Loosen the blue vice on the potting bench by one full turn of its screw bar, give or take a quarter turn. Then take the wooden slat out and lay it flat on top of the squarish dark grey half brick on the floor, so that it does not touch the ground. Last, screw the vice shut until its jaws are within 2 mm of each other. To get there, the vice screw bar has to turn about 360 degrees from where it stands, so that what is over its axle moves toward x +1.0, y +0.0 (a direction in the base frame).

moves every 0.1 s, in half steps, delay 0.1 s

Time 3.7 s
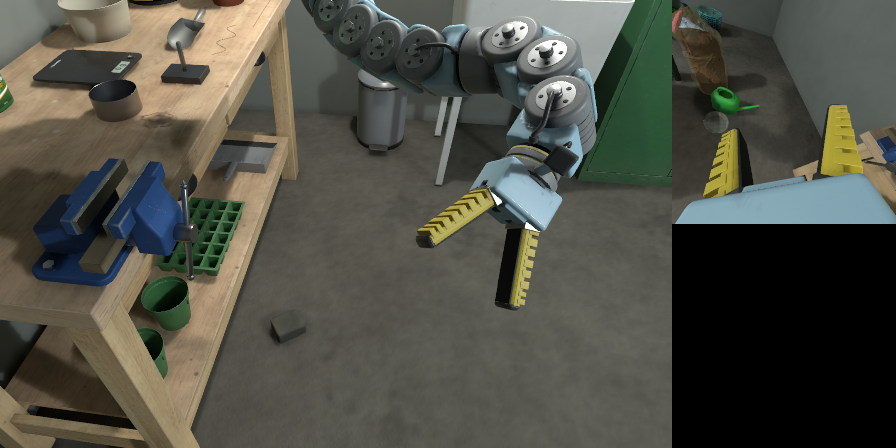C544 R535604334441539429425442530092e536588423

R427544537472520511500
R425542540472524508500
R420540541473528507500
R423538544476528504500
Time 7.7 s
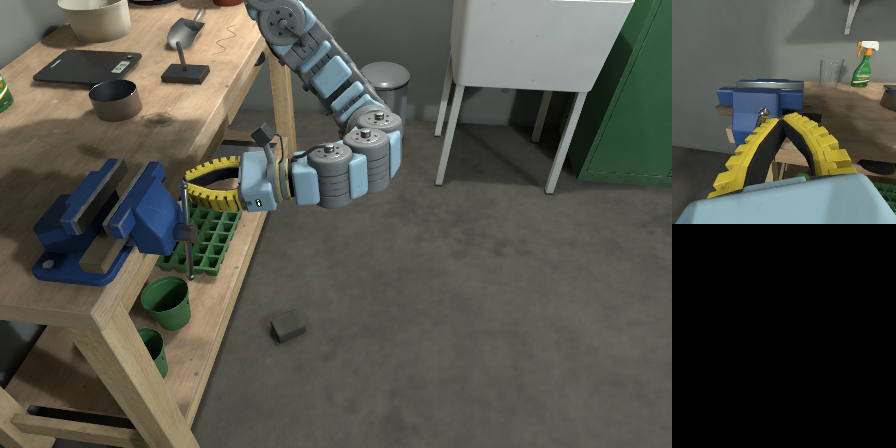C544 R445615388400506495494475597000e514621446

R486478394
R484500389
R486538399
R487568418
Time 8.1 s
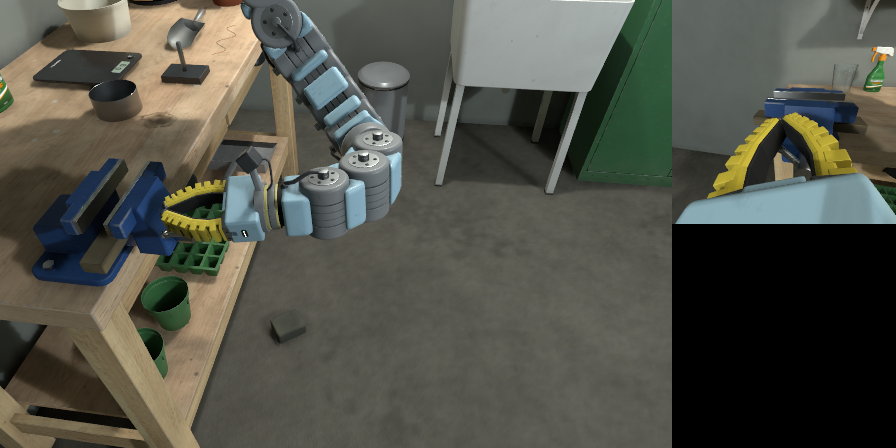C544 R443616366400504496495475597000e509619425

R491588442
R492594457
R500604508
R508610540
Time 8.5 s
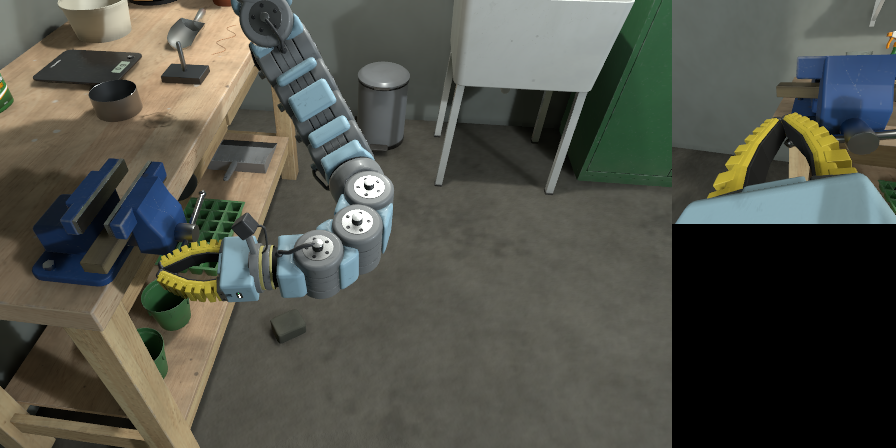C544 R441633358400503495495475597000e504621417

R511590565
R514566589
R517538603e523530601
R520518609
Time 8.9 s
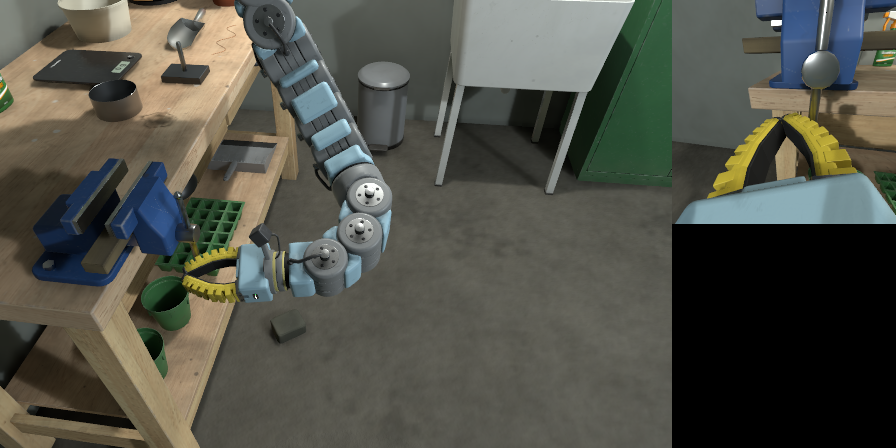C544 R444647372400504494493475597000e504629428

R492486469499502501510
R488486422499502504505
hold
R496496493500500500500
